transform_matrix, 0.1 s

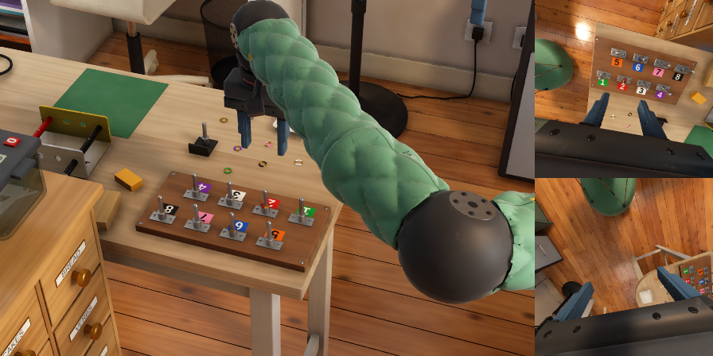R 542 31 323, 0 0 -100, 0 100 0, 110. L 786 352 166, 0 0 -100, 99 14 0, 50. Camera 250 1322 1056, 36 -66 -66, -88 -47 -2
right matrix: -1.000 0.000 -0.002 0.542 0.000 1.000 -0.002 0.031 0.002 -0.002 -1.000 0.323; gripper: 0.110
left matrix: -0.144 0.990 -0.004 0.786 0.990 0.144 -0.001 0.352 -0.001 -0.005 -1.000 0.166; gripper: 0.050

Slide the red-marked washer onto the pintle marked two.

done
